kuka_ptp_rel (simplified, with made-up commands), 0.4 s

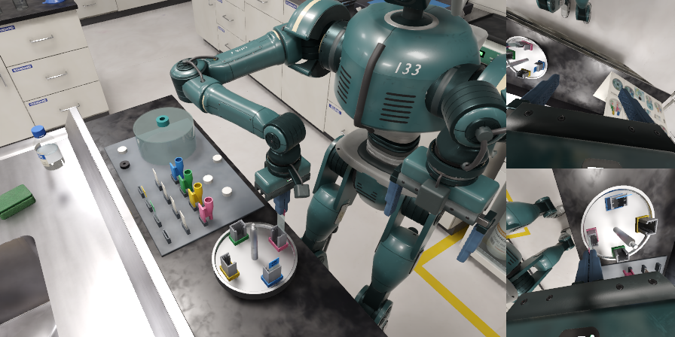R joints 80 24 -87 117 -98 94 12, 343 -41 149, 0 -1 -100, 99 -16 0, 0. L joints -22 126 40 125 125 -82 52, 334 249 325, 0 0 -100, 0 100 0, 110. Torso joints 466. Base. Camera 771 355 797, -49 -55 -67, -73 68 -3

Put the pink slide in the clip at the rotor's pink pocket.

R: PTP_REL {A1 -0.47, A2 -0.07, A3 -0.46, A4 -0.15, A5 -0.69, A6 -0.40, A7 -0.03}
